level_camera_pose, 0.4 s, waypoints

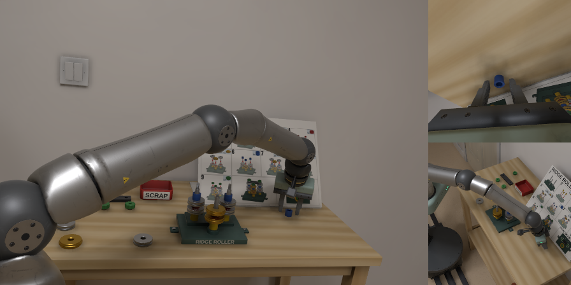R 286 456 1056, 8 93 36, -98 0 22, 40. Base. Camera 1319, 3 25 97, 99 -12 0
R572614514508593536402500522040 B500500500

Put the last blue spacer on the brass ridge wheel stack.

R572615514508593536402500522040
